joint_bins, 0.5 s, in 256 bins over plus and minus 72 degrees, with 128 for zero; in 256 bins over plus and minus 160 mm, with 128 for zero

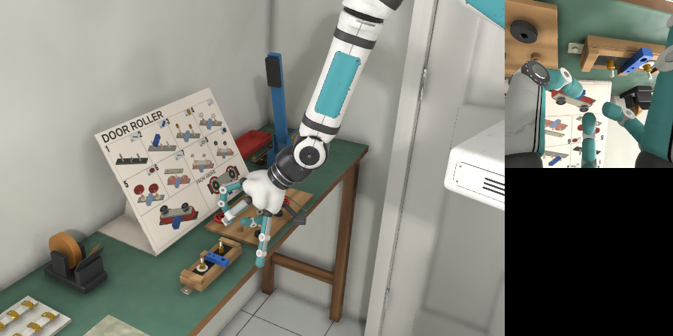R joints -36 50 114 0 -24 -29, 552 357 76, 52 38 -77, 25 79 56, 34, tips 0 -25 133, 113 -37 129, 14 20 133, -15 20 133, -112 -36 130. Torso joints 770. Camera -153 959 665, 65 -61 -44, -68 -73 1

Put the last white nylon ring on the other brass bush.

140 124 119 120 173 74 55 128 128 128 128 128 128 128 128 128 128 128 128 128 128 128 128
